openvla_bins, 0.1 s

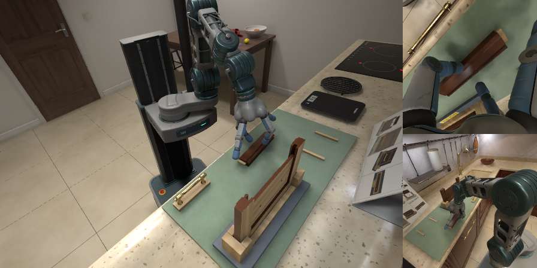R 195 18 736, 32 84 43, 68 12 -72, 39, tips 0 -29 157, 124 0 138, 0 29 157, -124 0 138. Base. Camera 1500, -9 -77 -63

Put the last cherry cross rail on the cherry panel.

128 131 131 128 128 128 63 128 128 128 128 128 128 128 128 128 128 128 128 128 128 128
